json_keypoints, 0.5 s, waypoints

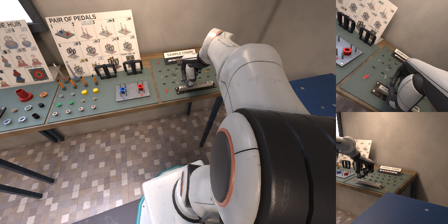R 506 -174 44, 4 4 -100, 99 -15 4, 0, tips 25 54 155, 27 77 157, 9 61 100, -14 57 90, -29 55 80. Base. Camera 11 110 510, 59 -21 -78, -36 -93 -1
{"arm": {"points": [500.8, -178.9, 164.3, 496.0, -172.0, 44.1, 515.8, -175.0, 44.9], "thumb": [24.6, 54.2, 155.1], "index": [26.9, 76.9, 156.8], "middle": [9.0, 61.0, 100.4], "ring": [-13.5, 57.3, 89.5], "little": [-29.2, 55.4, 80.1]}, "base": [0.0, 0.0, 0.000]}

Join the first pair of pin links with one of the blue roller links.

{"arm": {"points": [497.5, -173.8, 150.9, 492.5, -166.4, 30.8, 512.3, -169.2, 31.5], "thumb": [25.3, 59.0, 153.0], "index": [27.3, 73.2, 154.8], "middle": [9.0, 61.0, 100.2], "ring": [-13.7, 57.6, 89.6], "little": [-28.9, 55.0, 80.5]}, "base": [0.0, -0.1, 0.000]}
